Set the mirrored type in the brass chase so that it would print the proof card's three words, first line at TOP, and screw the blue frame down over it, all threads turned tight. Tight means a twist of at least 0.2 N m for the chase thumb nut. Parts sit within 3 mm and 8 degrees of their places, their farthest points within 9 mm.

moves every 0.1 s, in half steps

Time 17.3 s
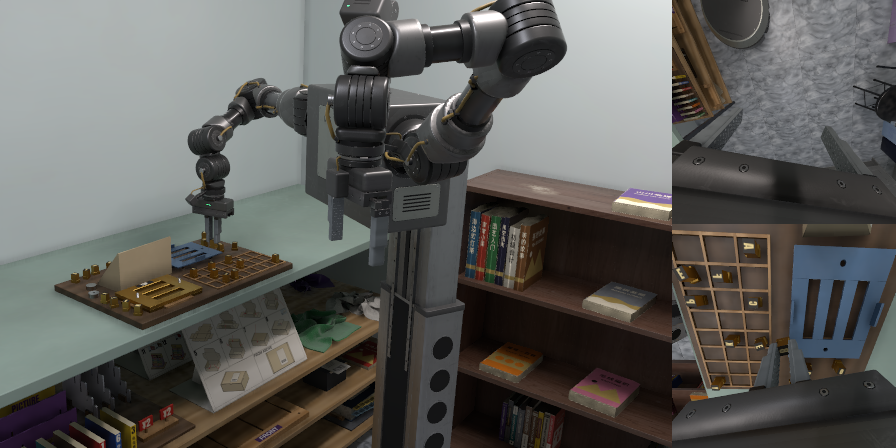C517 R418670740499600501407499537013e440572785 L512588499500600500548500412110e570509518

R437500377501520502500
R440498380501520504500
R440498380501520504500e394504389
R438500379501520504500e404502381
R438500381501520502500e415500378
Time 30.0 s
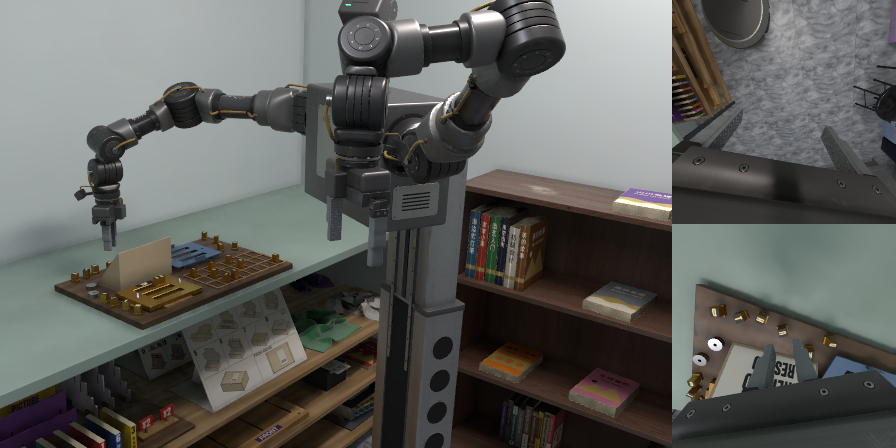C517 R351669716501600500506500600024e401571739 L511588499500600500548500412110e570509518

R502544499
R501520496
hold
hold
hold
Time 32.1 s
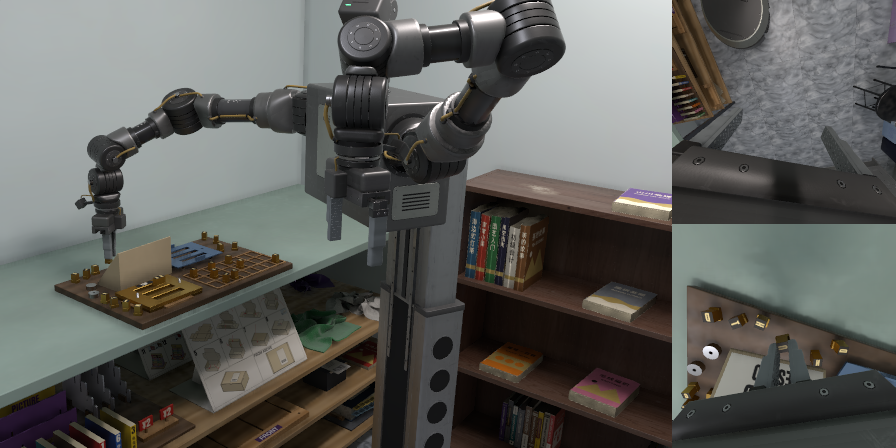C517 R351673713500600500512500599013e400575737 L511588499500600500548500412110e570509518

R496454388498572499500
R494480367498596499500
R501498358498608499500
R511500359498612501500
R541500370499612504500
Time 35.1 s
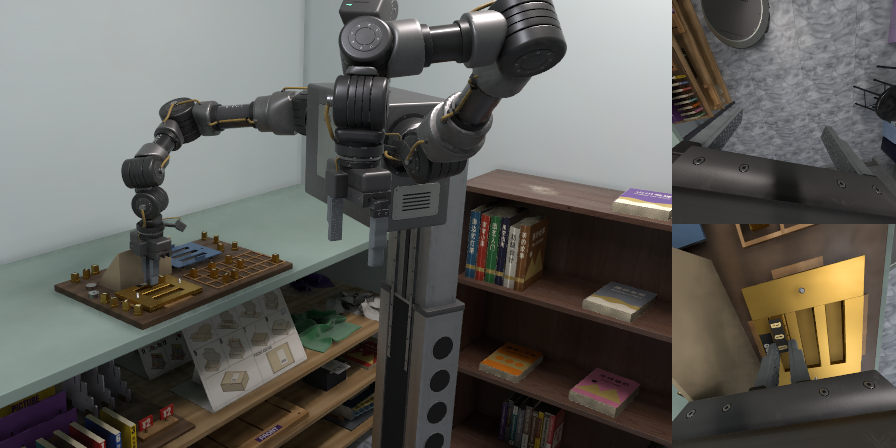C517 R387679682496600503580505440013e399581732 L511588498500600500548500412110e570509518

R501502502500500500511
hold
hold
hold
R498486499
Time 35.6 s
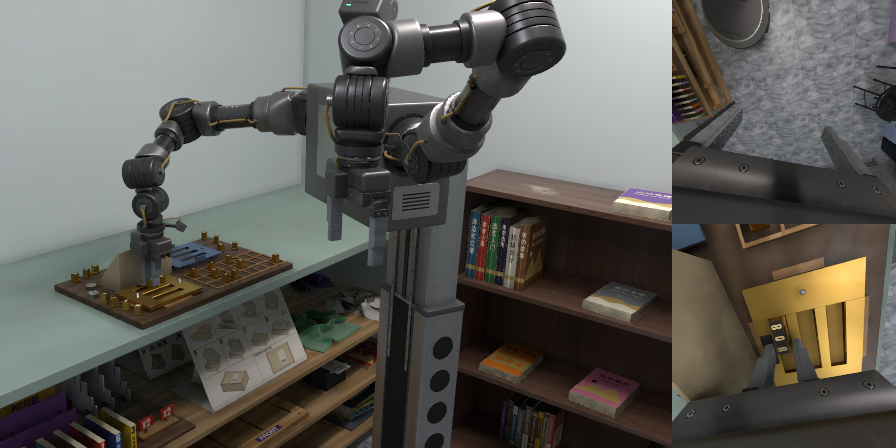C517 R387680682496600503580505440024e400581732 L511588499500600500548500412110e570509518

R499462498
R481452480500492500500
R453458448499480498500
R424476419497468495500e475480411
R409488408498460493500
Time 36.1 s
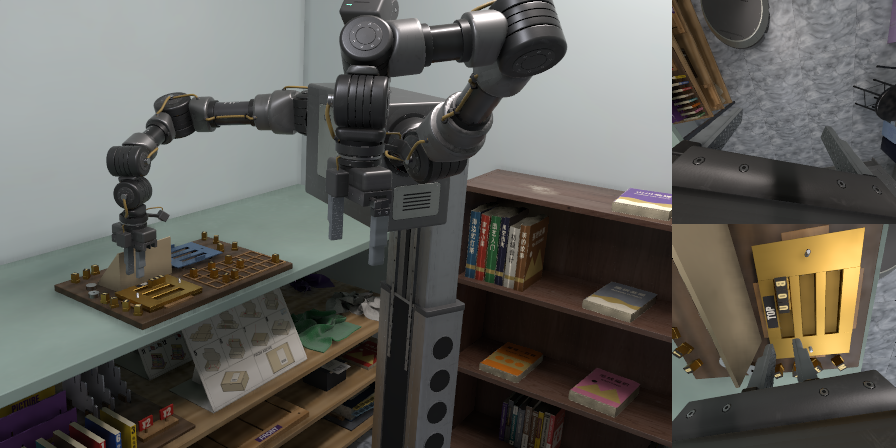C517 R377671672498600501588502452024e397577725 L511588499500600500548500412110e570509518

R410502418497462495500
R420510440499468498500
R445516469498480499500
R472516489
R492514500500498500500
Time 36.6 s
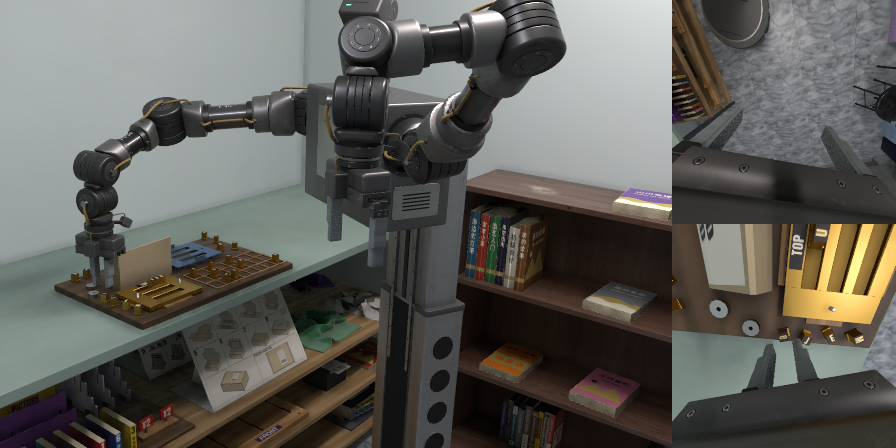C517 R363674661500600500595500470024e395578706 L511588498500600500548500412110e570509518

hold
hold
hold
hold
R500514500
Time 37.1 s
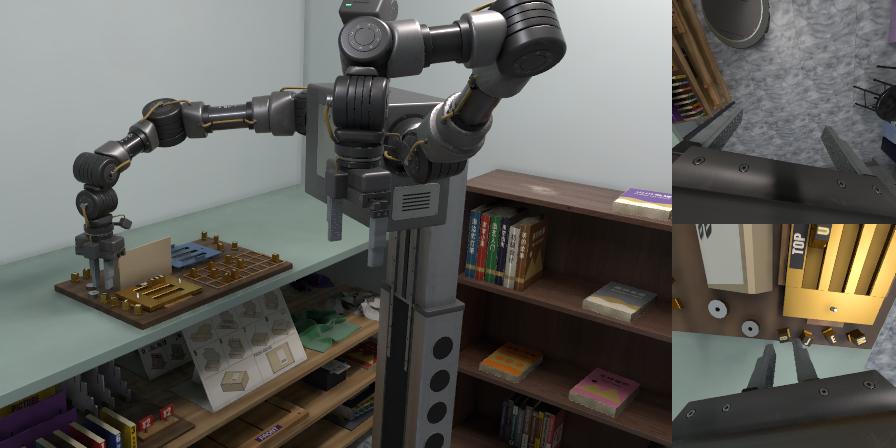C517 R363674661500600500595500470024e395578705 L511588498500600500548500412110e570509518

R500526500
R501532498
R499528498
R501518498
R502510501500500500475
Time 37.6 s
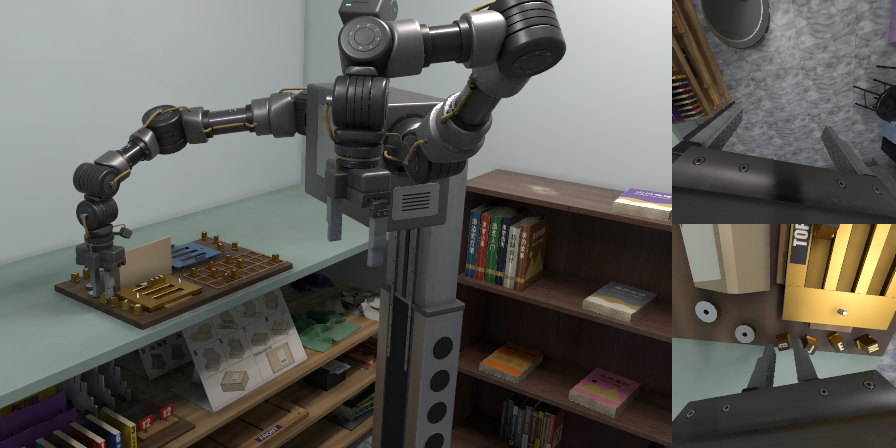C517 R363681660501600500595500470024e395582703 L511588498500600500548500412110e570509518

hold
hold
hold
hold
hold
R500496500
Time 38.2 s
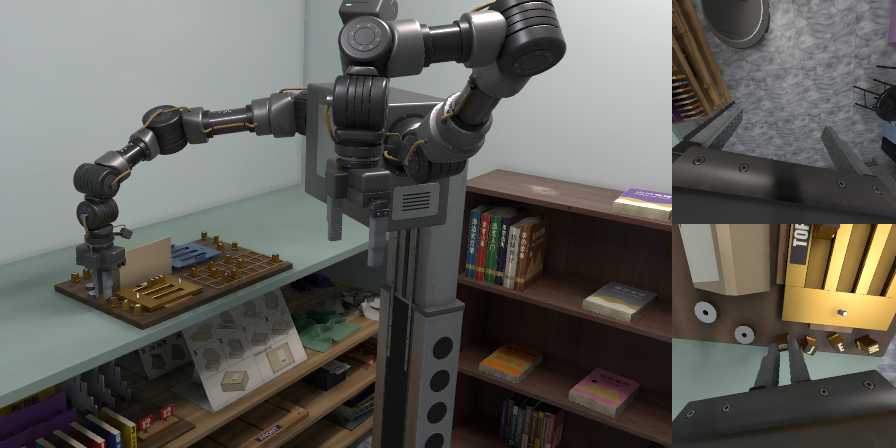C517 R363681661501600500595500470013e395583703 L511588498500600500548500412110e570509518

R500478500
R503456503499502502500
R527444523500514500500
R553448545500526500500e502466582
R577466565500538500500e509476601
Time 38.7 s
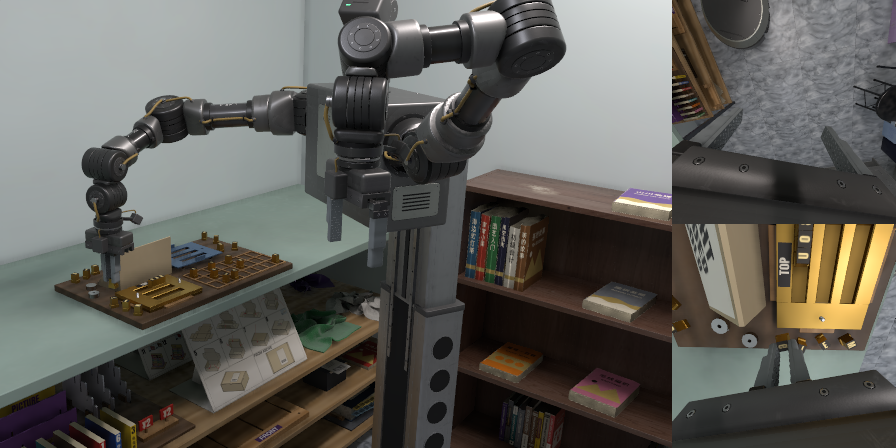C517 R369671666499600500591501459013e395577712 L511588498500600500548500412110e570509518

R587484572500542500500
R577498563499536498500
R558504549499524498500
R535506529501512498500
R519506514
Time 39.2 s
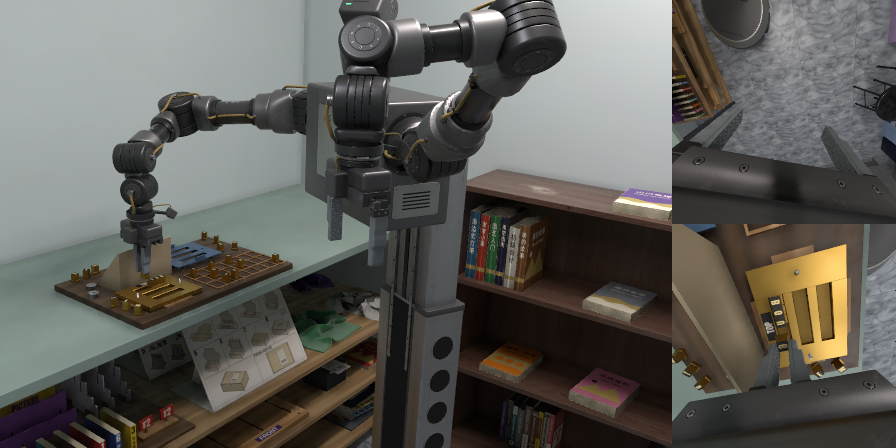C517 R384670678500600500580500440013e398577731 L511588499500600500548500412110e570509518

hold
hold
R499500502
hold
hold
R500512500500502500500
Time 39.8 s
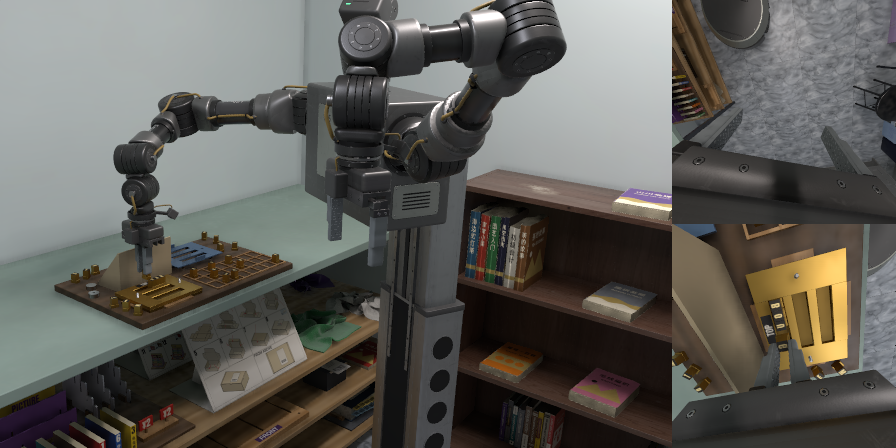C517 R384671678500600500580500440013e399577731 L511588499500600500548500412110e570509518

R499526498500504500500
R501532498
R500530500
R501522502
R503518505
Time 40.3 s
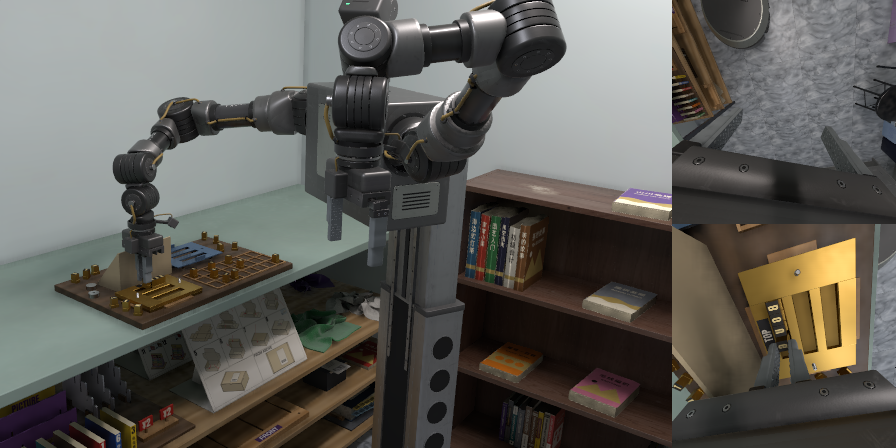C517 R384677678500600500579500439013e399581730 L511588498500600500548500412110e570509518

R505512504
R503508505
R501504502
hold
hold
R501502502500500500510
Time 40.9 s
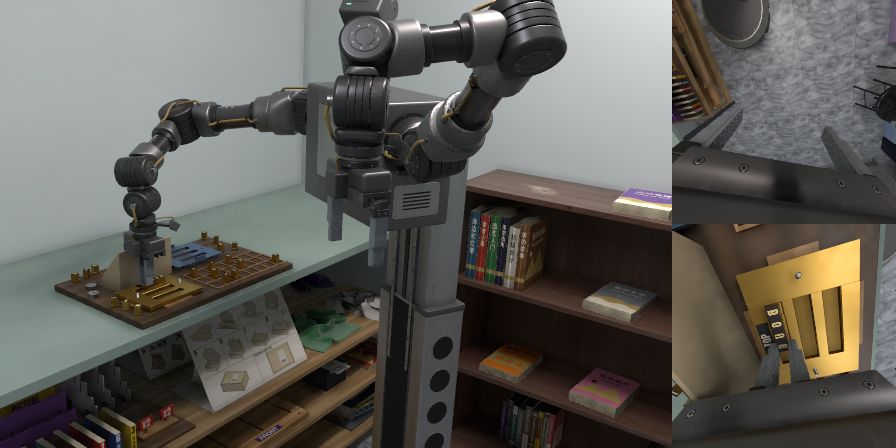C517 R385679679500600500579500439013e399582731 L511588498500600500548500412110e570509518

R501502502500500500508
hold
R500500500
R499484498
R497460495
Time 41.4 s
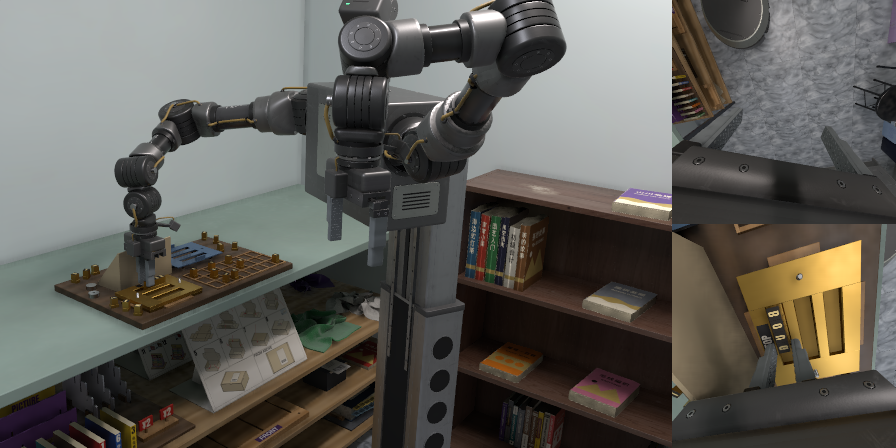C517 R385679679500600500579500439021e399582731 L511588499500600500548500412110e570509518

R483446472500486500500
R459452435500462500500e478466433
R426470419500438500500e473472402
R395486433500422500500e479476397
R380496481500416500500
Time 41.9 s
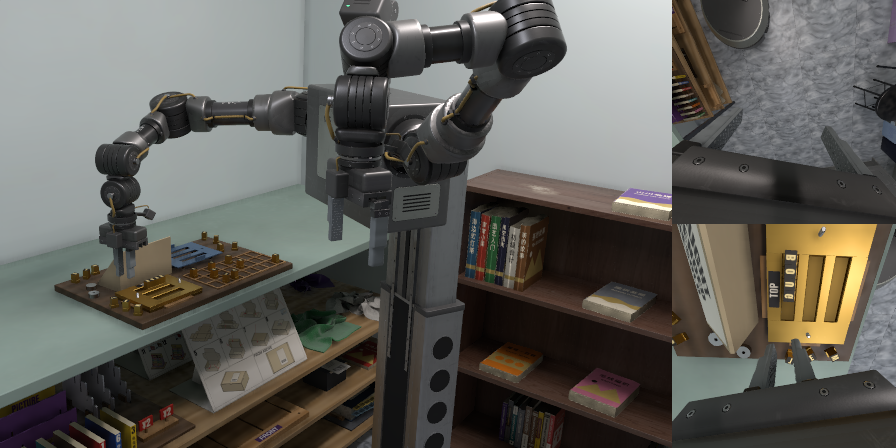C517 R372670667501600500595499470021e395575716 L511588498500600500548500412110e570509518

R379498535500414500500
R395500585499414502500
R413500616499414502500
R435500631499414502500
R455502637499414502500
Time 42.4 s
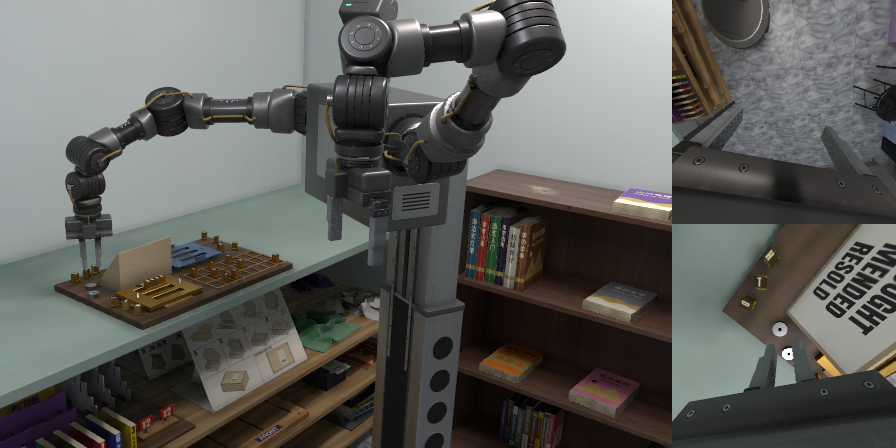C517 R348669685501600500591499541021e395572714 L511588499500600500548500412110e570509518

R470508629499424502500
R479518613500442500500e511520547
R486524579502464501500e506528527
R494526542502484501500e503524509
R497518511
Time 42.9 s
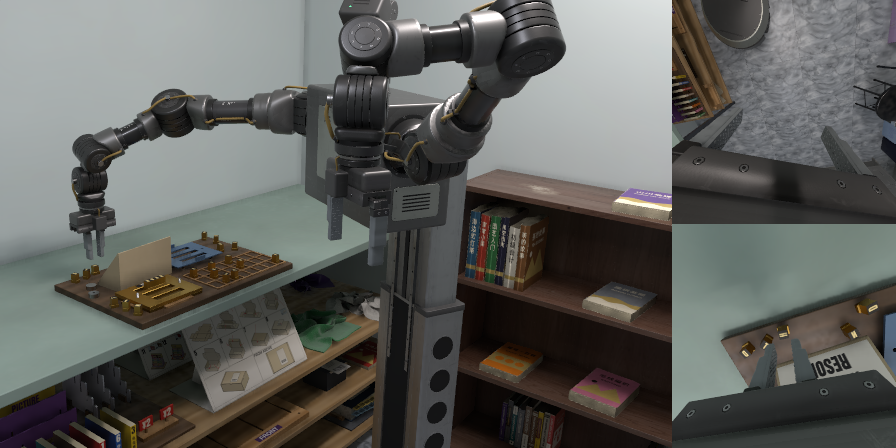C517 R343673708500600500566500575021e396575723 L511588499500600500548500412110e570509518

hold
hold
hold
hold
R500514500
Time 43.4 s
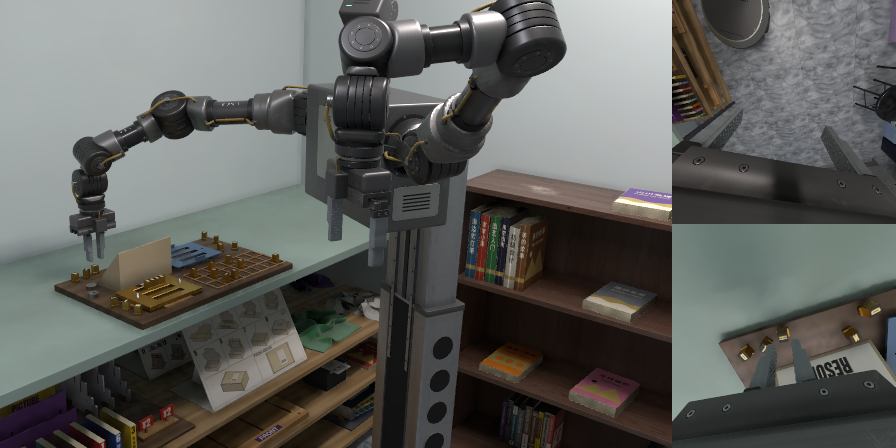C517 R343674708500600500566500575021e396576723 L511588499500600500548500412110e570509518

R501526498
R503532497
R501526498
R500518500
R500510500500500500478
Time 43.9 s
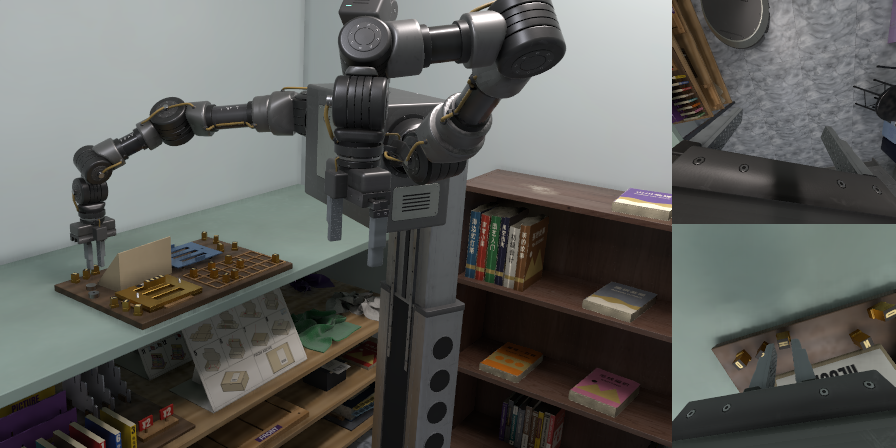C517 R343680708500600500566500575021e396580721 L511588498500600500548500412110e570509518

hold
R500500500
hold
hold
hold
R500494500
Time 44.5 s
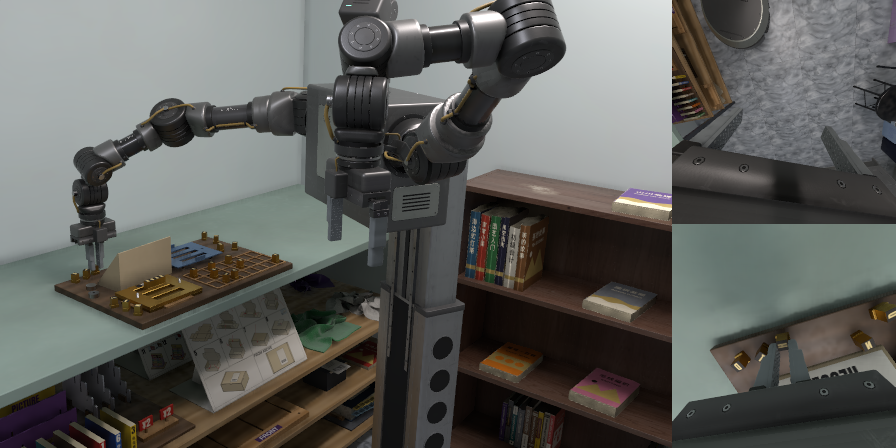C517 R343681708500600500566499575013e396581720 L511588498500600500548500412110e570509518

R500474500
R502452494500504500500
R508444459500522500500
R516450419500544500500
R523468384500566500500
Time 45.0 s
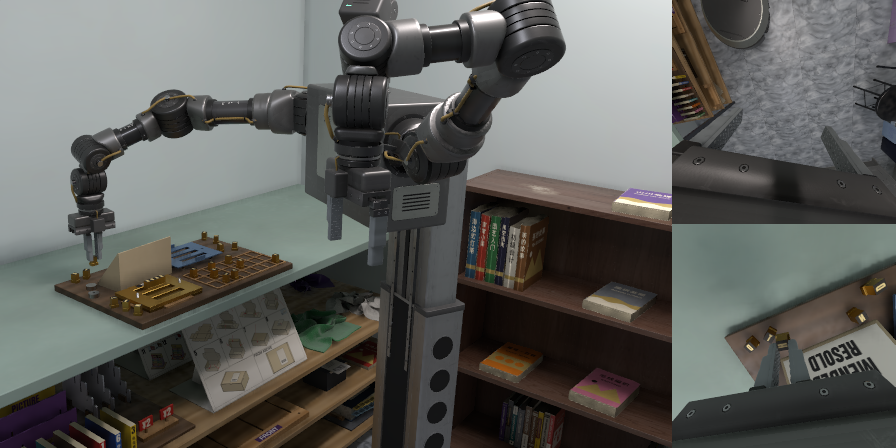C517 R345672701500600500576500565013e396575721 L511588499500600500548500412110e570509518

R530486373500578500500
R542498373500584500500
R557500379500586500500e498510460
R579500398498586499500e499510483
R598500419498586499500e500504500
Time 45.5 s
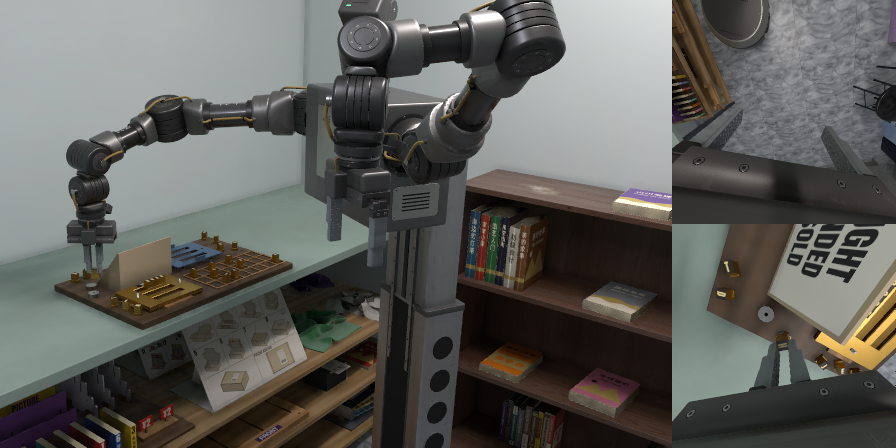C517 R356670671500600500600500502013e395577712 L511588498500600500548500412110e570509518

R613500457498588499500e503506530
R614498495500584500500e507500552
R593500537499570498500e510496570
R566504559499550498500e512496571
R538506555499528498500
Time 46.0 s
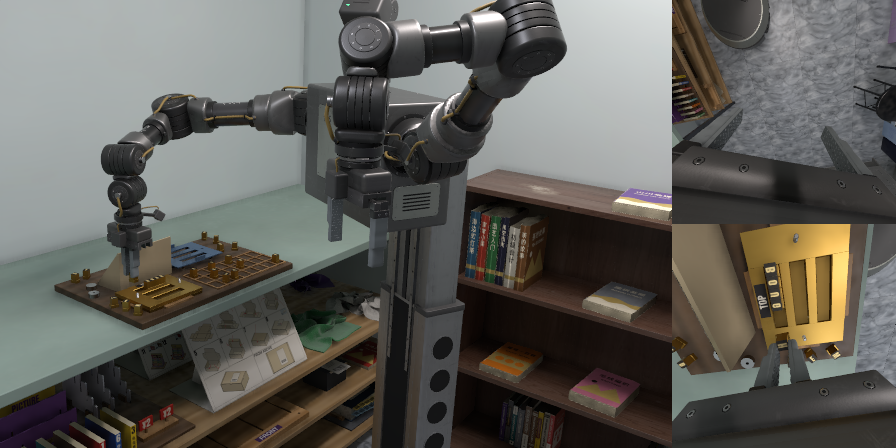C517 R380670671499600500583500444013e397577724 L511588498500600500548500412110e570509518

R521508535
hold
R501500502
hold
hold
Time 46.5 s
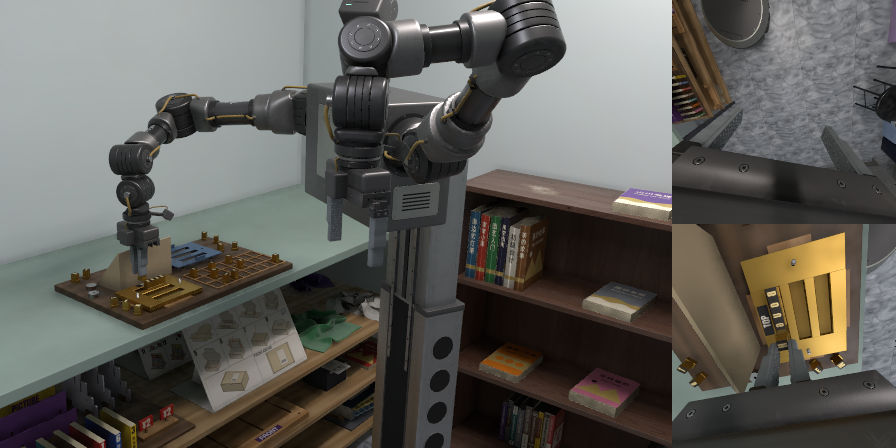C517 R382671675500600500580500440013e398577728 L511588498500600500548500412110e570509518

hold
hold
R500514500
R499526498
R498532499
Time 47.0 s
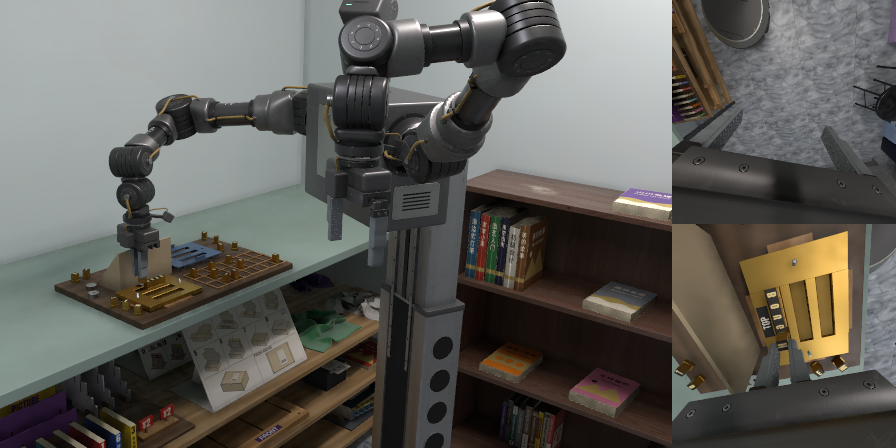C517 R382673675500600500580500440013e398579728 L511588499500600500548500412110e570509518

R500530500
R501524502
R503518503
R503512503
R503508503
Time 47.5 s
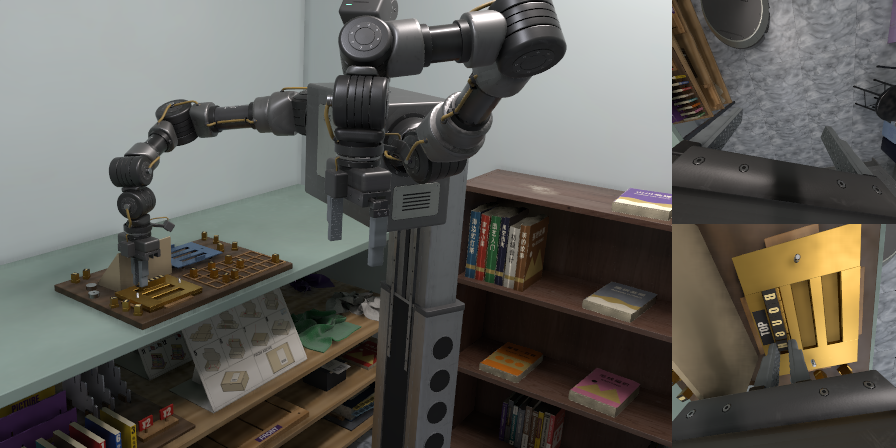C517 R382679676500600500580500440013e398582727 L511588499500600500548500412110e570509518

hold
hold
R501502502500500500511
hold
hold
hold
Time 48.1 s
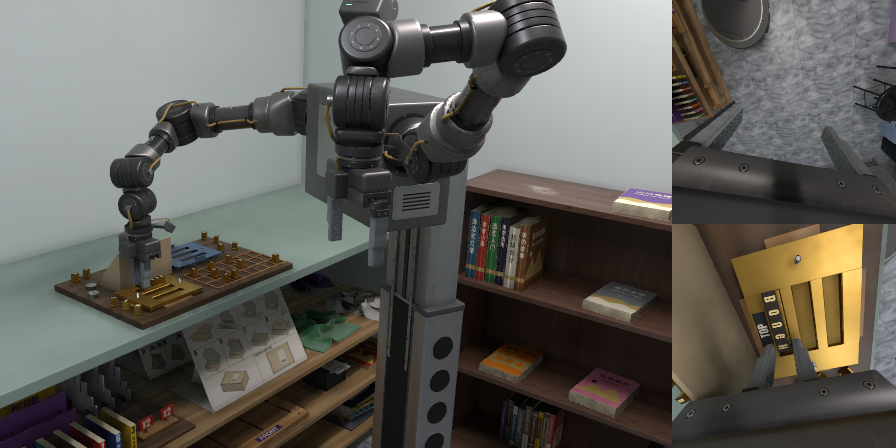C517 R383679676500600500580500440024e398582728 L511588498500600500548500412110e570509518

hold
hold
R501486498
R500464500
R487452479500508500500
R466458446500520500500
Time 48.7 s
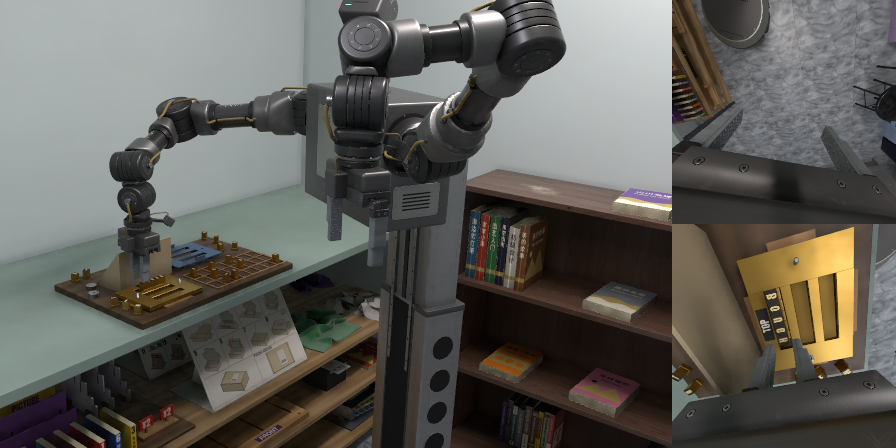C517 R382674675500600500579500439024e398579728 L511588499500600500548500412110e570509518

R435472430500534500500
R405488446501546498500e486492416
R390498490502552499500
R387500537502554501500
R396500575499554502500
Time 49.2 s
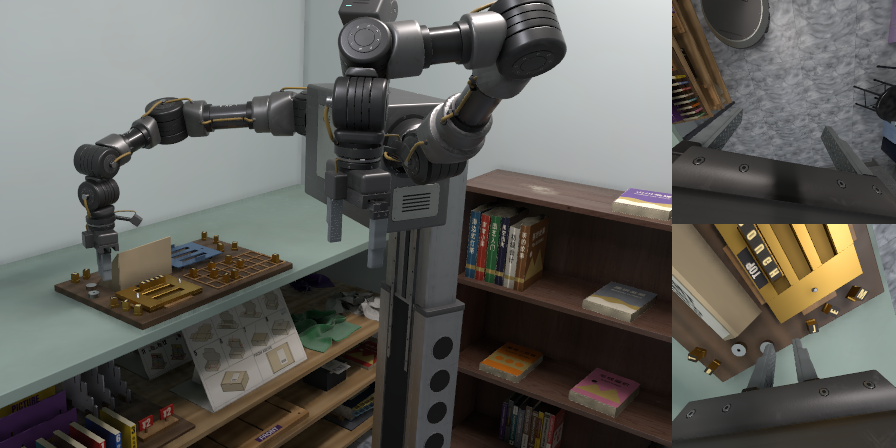C517 R360670667501600501552500414024e395578711 L511589498500600500548500412110e570509518

R408500598499554502500
R420500607499554502500
R433502611499554502500
R444508609502548501500
R457518594502538501500
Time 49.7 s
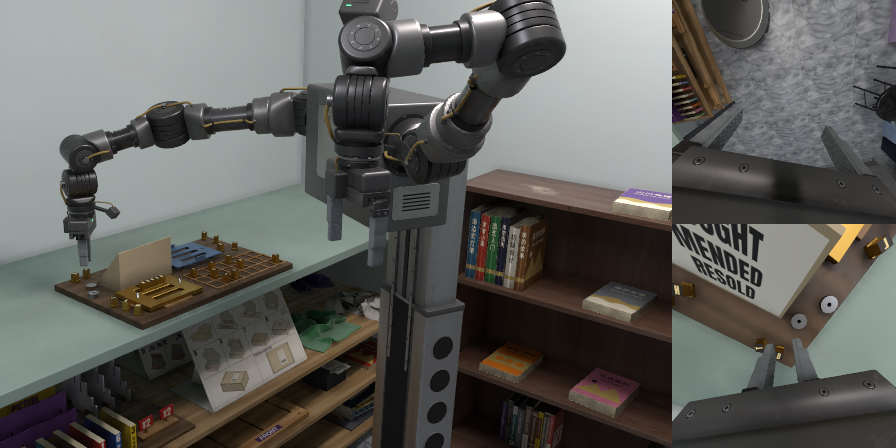C517 R342671693501600499509499400024e395581712 L511588498500600500548500412110e570509518

R472522565502522501500
R485522537e503518476
R492514512e502508488
Re501502498
R500502500499500502500e501506502
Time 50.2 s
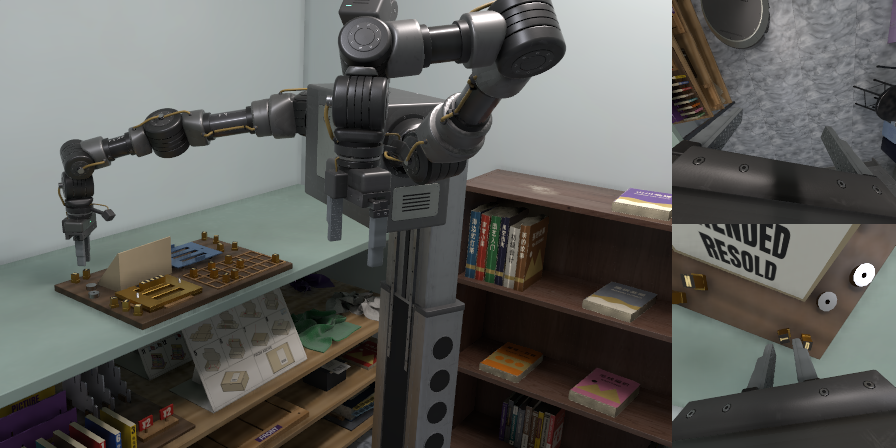C517 R338675701501600500500500400024e396585706 L511588499500600500548500412110e570509518

Re501504504
hold
hold
R500512500
R498526499500502500500e505526468
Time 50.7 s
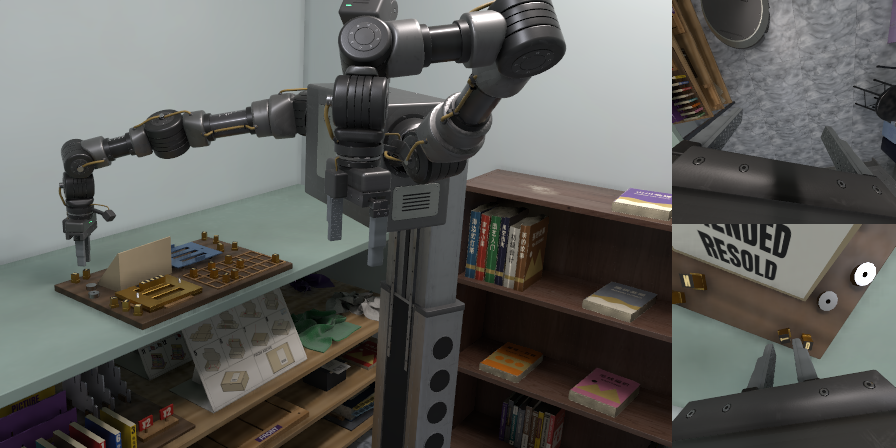C517 R338675701500600500500500400024e396586706 L511588499500600500548500412110e570509518

R500532500e507532464
R498528499e506526473
R500518500
R500510500500500500475
hold
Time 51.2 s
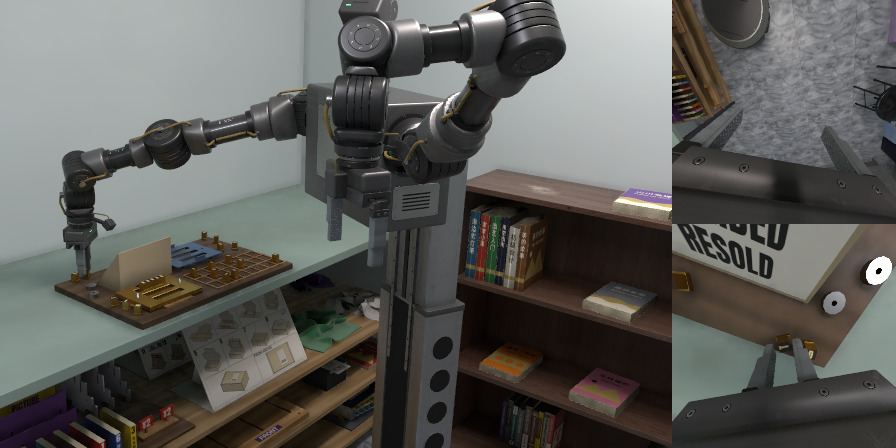C517 R338681701500600500499500400024e397591701 L511588498500600500548500412110e570509518

hold
hold
R500496500
R500474500e494476521
R504450495500498500500e488448553
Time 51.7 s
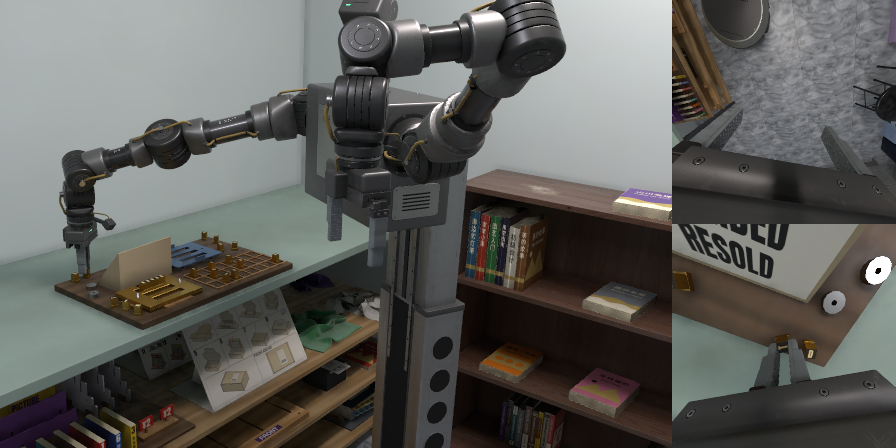C517 R337681701500600500499500400013e397590702 L511588498500600500548500412110e570509518

R521440465501484498500e489430572
R542446431502468499500e495436565
R560464399502452501500
R564482384502444501500
R571496375502436501500
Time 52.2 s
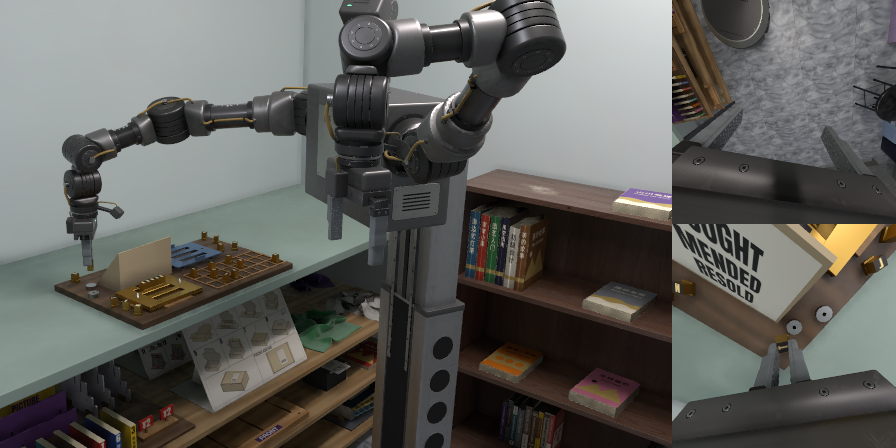C517 R347670684499600501526501404013e395578713 L511588499500600500548500412110e570509518

R576500379504434501500
R594502411504434501500
R612500454502438501500
R614500503502444501500e505488558
R602502537500456500500e508490569
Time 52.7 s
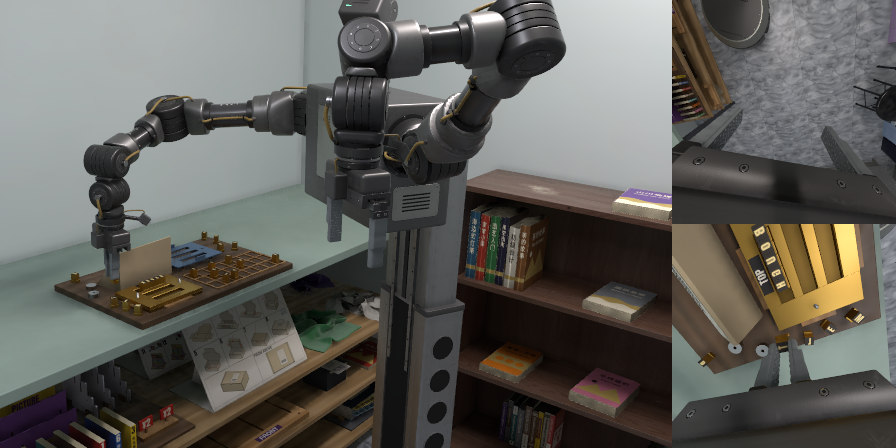C517 R370670667496600503572505431013e395576715 L511588498500600500548500412110e570509518

R571506542501472498500
R539510529
R514510510
R503506503
hold
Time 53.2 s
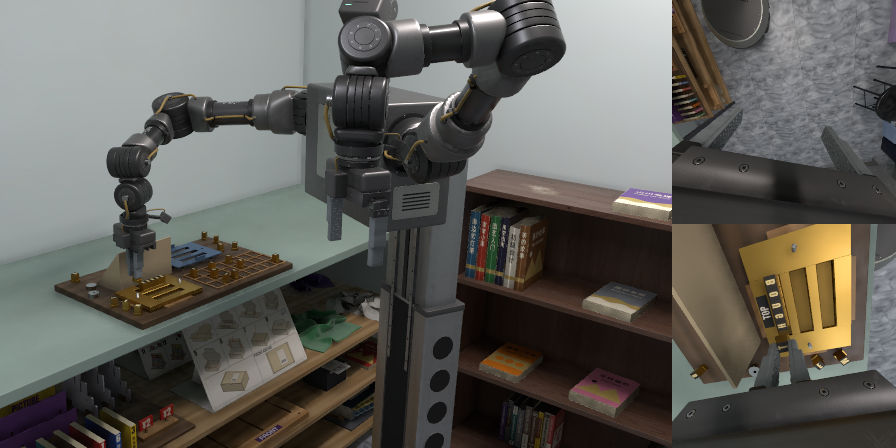C517 R380671672496600503580505440013e396576723 L511588498500600500548500412110e570509518

hold
hold
hold
R501510498
R502520499500502500500
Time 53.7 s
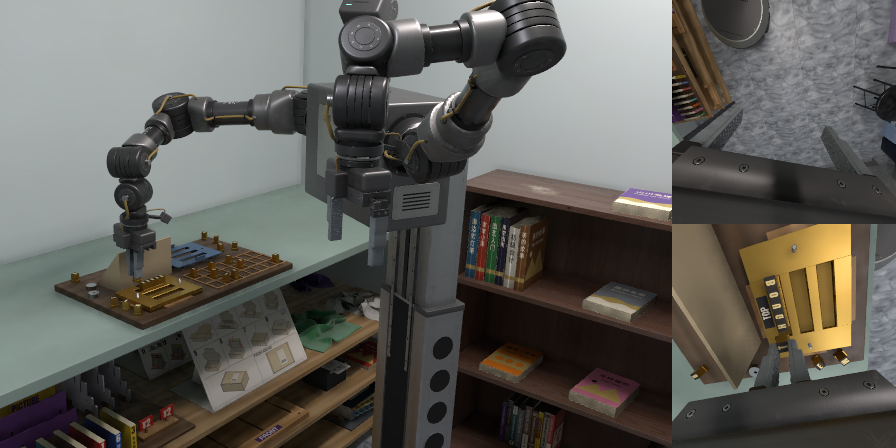C517 R380672673496600503580505440013e396577723 L511588499500600500548500412110e570509518

R504526501
R503524503
R501520502
R501518502
R501516502
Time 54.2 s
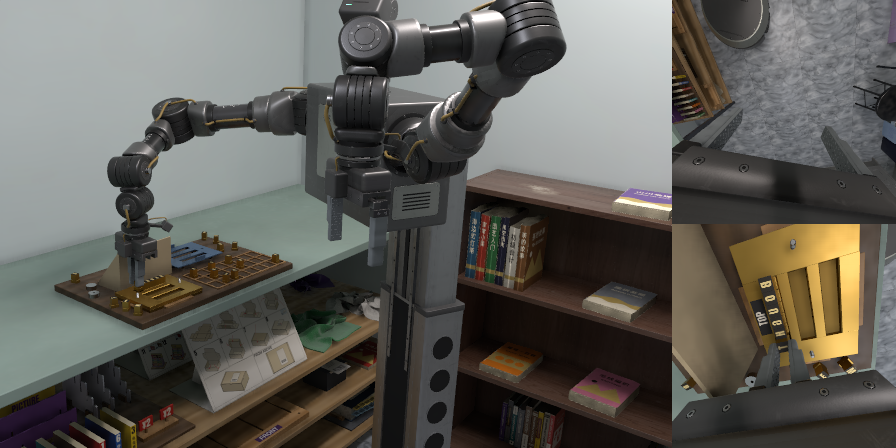C517 R380677673496600503579505439013e397580722 L511588499500600500548500412110e570509518

R500514500
hold
hold
R499500502
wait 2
R499500502502500501511
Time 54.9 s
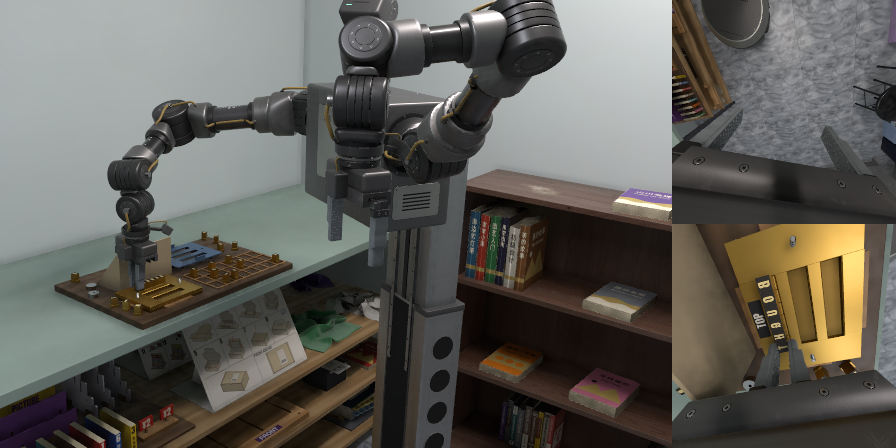C517 R381679673496600503579505439013e397581722 L511588498500600500548500412110e570509518

hold
hold
hold
hold
R501500498
R501488498
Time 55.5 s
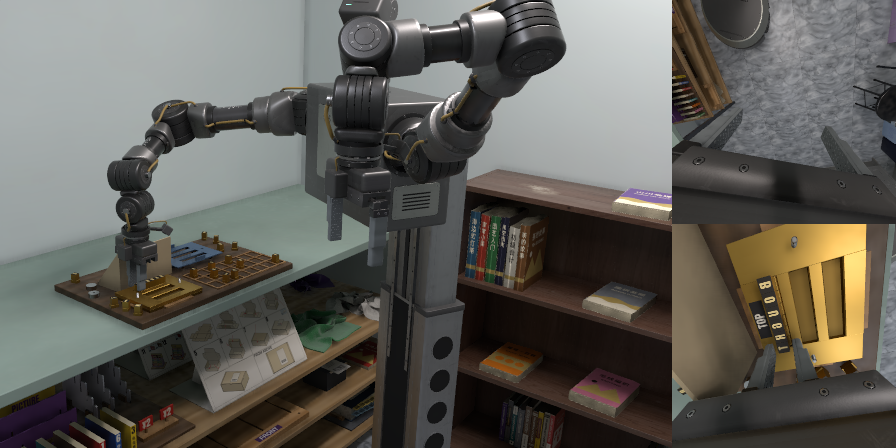C517 R380679673496600504579505439024e397581722 L511588499500600500548500412110e570509518

R500468500
R504456478498488499500
R515456442497464497500
R528472408497442495500e487476431
R532488388497428495500
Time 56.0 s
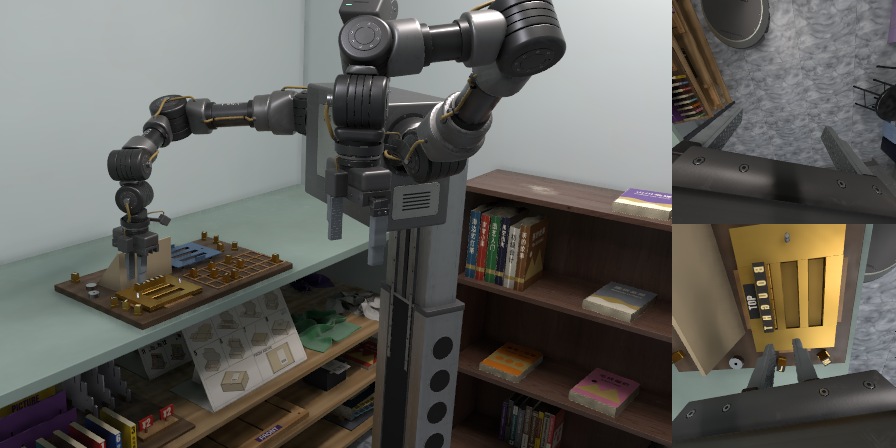C517 R383671664497600501590503457024e395577716 L511588499500600500548500412110e570509518

R531506399499434496500
R524516420499448496500
R515522450499468496500
R506518479
R502512494
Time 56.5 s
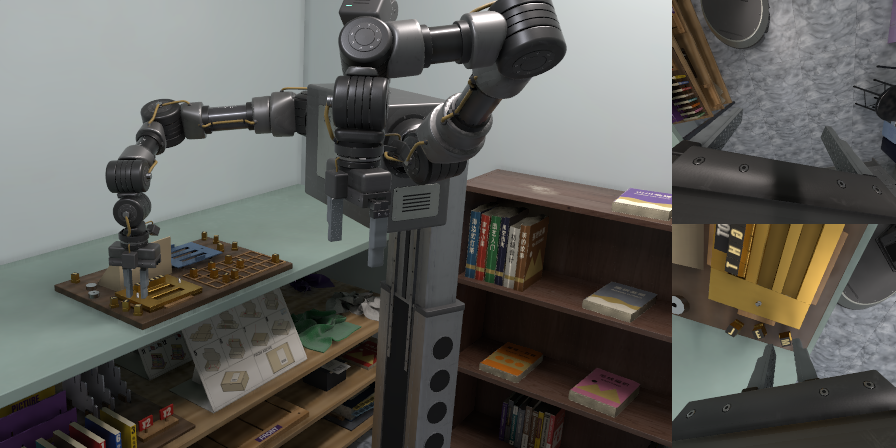C517 R388674647500600500600500493024e395578700 L511588498500600500548500412110e570509518

hold
hold
hold
hold
R501512504
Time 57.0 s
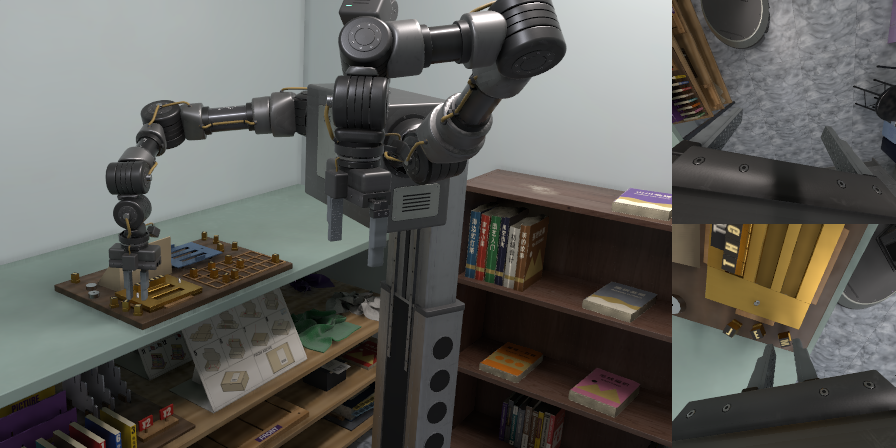C517 R388675646500600500600500493024e395579700 L511588498500600500548500412110e570509518

R502526507
R502532507
R501526502
R500516500
R501508498500500500475
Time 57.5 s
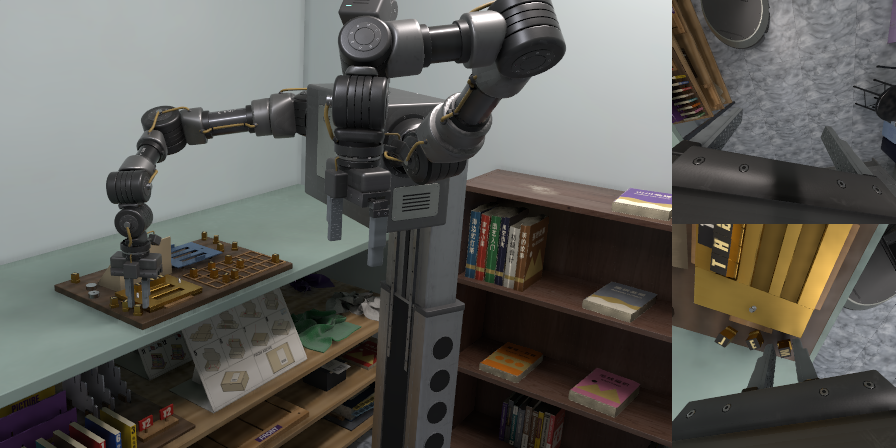C517 R388681647501600500600499493024e395583700 L511588498500600500548500412110e570509518

hold
hold
R499500502
hold
hold
R500496500
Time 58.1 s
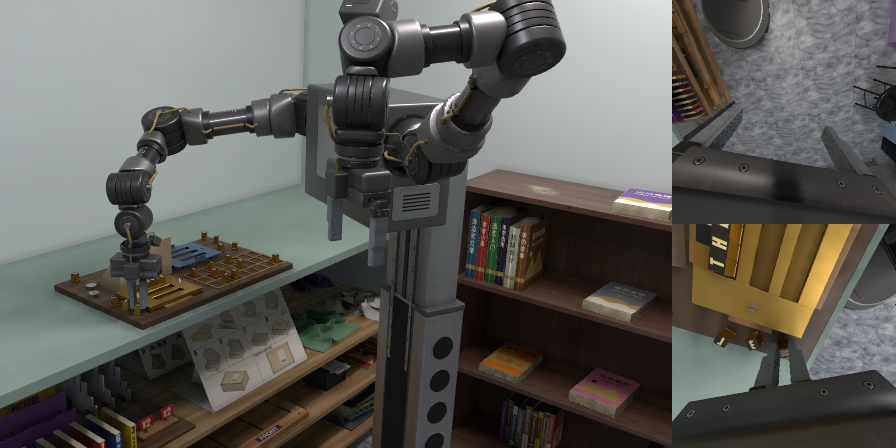C517 R388681647501600500600499493013e395583700 L511588498500600500548500412110e570509518

R500476500
R499452502500494500500
R499444518500462500500
R497454537500428500500e495450532
R497472551500402500500
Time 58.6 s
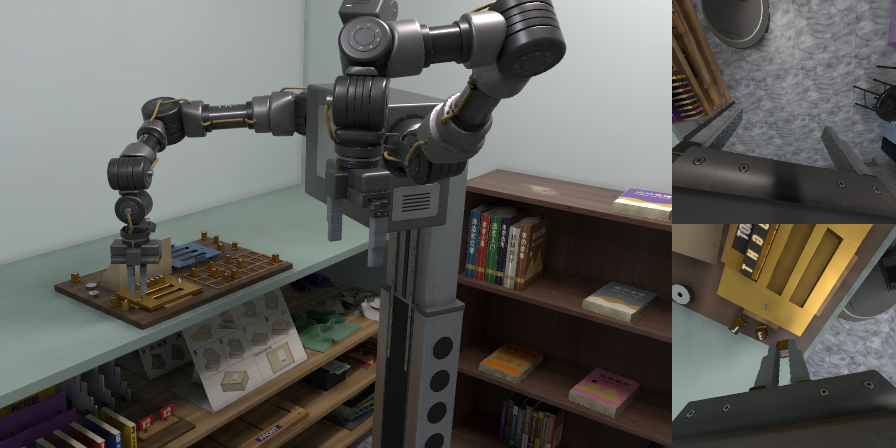C517 R388672650500600500599500516013e394576704 L511588498500600500548500412110e570509518

R496486553500392500500
R496494555500388500500
R496498555500386500500
R500500554500384500500e502476542
R505500554500386500500e504476541
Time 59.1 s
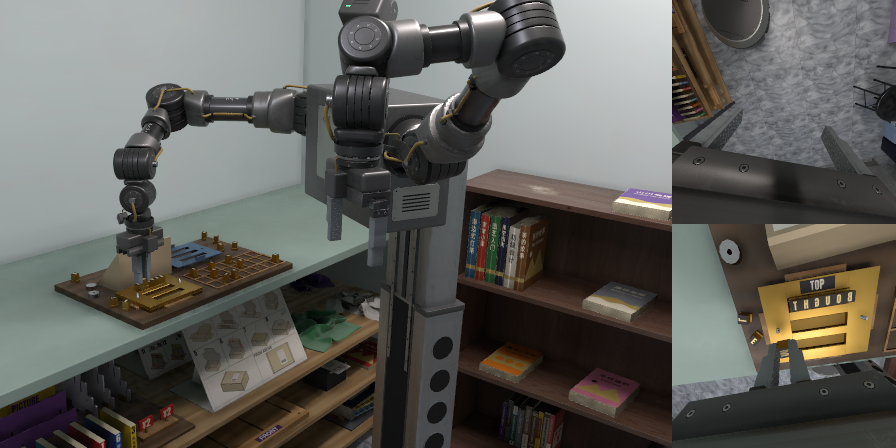C517 R387670662500600500554500584013e395569715 L511588499500600500548500412110e570509518

R513498554500386500500e507478540
R520498552500386500500e508484544
R525500549500384500500e509502553
R530500545500388500500e510506549
R537502543500394500500e510498543
